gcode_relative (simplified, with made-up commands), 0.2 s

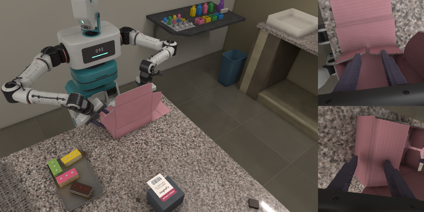R 471 -147 86, 1 56 -83, 2 83 56, 60. L 465 100 80, 1 0 -100, 100 -3 1, 45. Base. Camera 1323 -550 1044, -56 49 -67, 62 78 6

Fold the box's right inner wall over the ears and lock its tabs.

T1 G91 G1 X-0.3 Y12.7 Z-12.2 A-5.8 B0.0 C-0.1 S60.4
T2 G91 G1 X0.0 Y0.0 Z0.0 A0.0 B0.0 C0.0 S44.3
